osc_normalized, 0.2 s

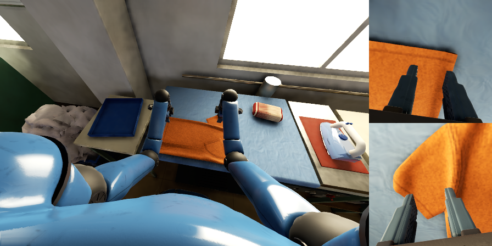R 634 -130 895, 15 0 -99, -99 -1 -15, 40. L 578 208 892, 15 0 -99, 99 0 15, 36. Base. Head 10 55. Camera 102 13 1552, 56 10 -82, 18 -98 0

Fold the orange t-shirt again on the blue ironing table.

[0.131, 0.044, -0.048, 0.005, 0.110, 0.001, 0.15, 0.097, 0.000, -0.045, -0.007, 0.102, 0.000, 0.23, 0.000, 0.000, 0.000, 0.000, 0.000]
